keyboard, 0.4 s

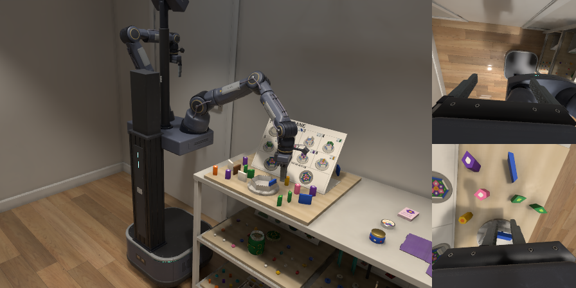R 329 668 1345, 4 100 -1, -38 0 -92, 26. L -265 376 2215, 0 100 0, 75 0 -66, 110. Base. Camera 776, 1 36 93, 100 -4 0

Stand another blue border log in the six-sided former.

R> d20 r1 s14 i2 e35 l2
